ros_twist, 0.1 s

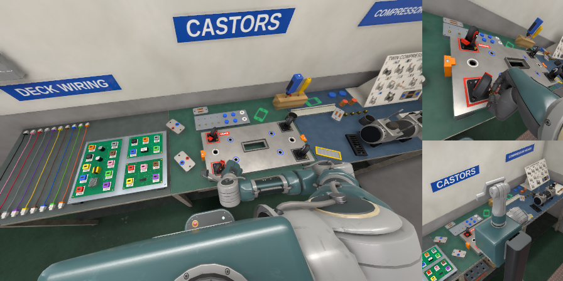R 315 -118 52, 17 11 -98, 78 -62 7, 0, tips 17 35 106, 19 57 108, 7 43 71, -10 40 64, -21 40 58. Base. Head -10 60. Camera 117 -15 718, 49 -9 -87, -17 -98 0

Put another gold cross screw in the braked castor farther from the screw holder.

twist: {linear: {x: 0.000, y: 0.000, z: -0.012}, angular: {x: 0.00, y: 0.00, z: 0.00}}
gripper: {position: 0.000}
thumb: {thumb_x: 0.000, thumb_y: 0.000, thumb_z: 0.000}
index: {index_x: 0.000, index_y: 0.000, index_z: 0.000}
middle: {middle_x: 0.000, middle_y: 0.000, middle_z: 0.000}
ring: {ring_x: 0.000, ring_y: 0.000, ring_z: 0.000}
little: {little_x: 0.000, little_y: 0.000, little_z: 0.000}
cmd_vel: {linear: {x: 0.000, y: 0.000}, angular: {z: 0.00}}
head: {pan: 0.00, tilt: 0.00}
